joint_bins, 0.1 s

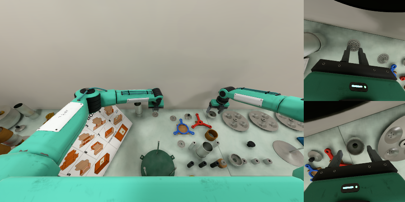R joints 82 57 -112 75 93 -62 24, 622 -494 66, -1 0 -100, -10 -99 0, 80. L joints 74 9 -100 74 68 -70 72, 642 -32 64, 17 0 -99, 1 -100 0, 26. Torso joints 710. Base. Head 0 47. Camera 136 -3 720, 68 0 -73, 0 -100 0

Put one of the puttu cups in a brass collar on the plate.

128 128 128 128 128 128 128 185 128 129 128 128 128 128 128 60 128 128 128 128 128 128
